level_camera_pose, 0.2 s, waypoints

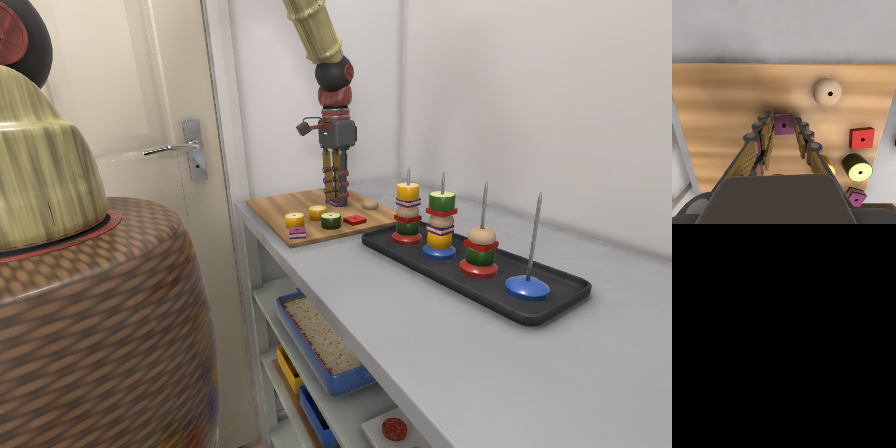R -2 245 893, 0 100 0, 48 0 -88, 30. Camera 279, -1 33 94, 100 3 0
R499561473500600500548500412030

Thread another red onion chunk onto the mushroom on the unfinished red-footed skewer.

R499561473501600501549500413025
